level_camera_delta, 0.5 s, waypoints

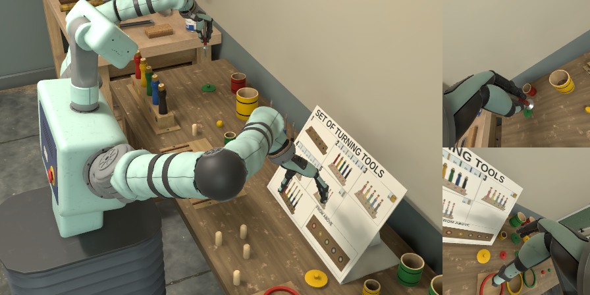R 189 881 1049, 0 100 0, 96 0 -27, 81, tips 13 -10 103, 18 89 104, 3 90 105. L -58 843 1810, 1 100 -1, -72 0 -69, 0, tips 13 -32 104, 21 -45 106, 5 -44 104. Base. Camera 1146, 0 58 81, 100 0 0

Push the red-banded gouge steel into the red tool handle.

R500500500500500500500t500500500 L344515609500497500500t502489496i497508497m500503499 B500500500
